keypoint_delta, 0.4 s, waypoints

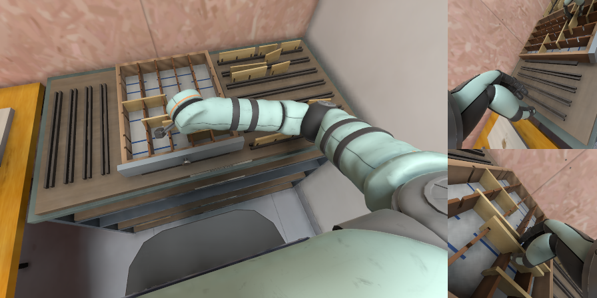R -92 495 348, 3 100 8, -29 -7 96, 17, tips 13 25 104, 18 54 105, 3 54 105. L -469 360 158, 0 100 0, -16 0 -99, 25, tips 13 -20 104, 18 -58 105, 3 -58 105. Base. Camera 587, 3 89 45, 100 -4 0

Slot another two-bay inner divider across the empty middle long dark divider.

R497479498501500496498499505t499500500i502499500m500500500 L500500500499500496501500504t500500500i500500500m500500500 B500500500
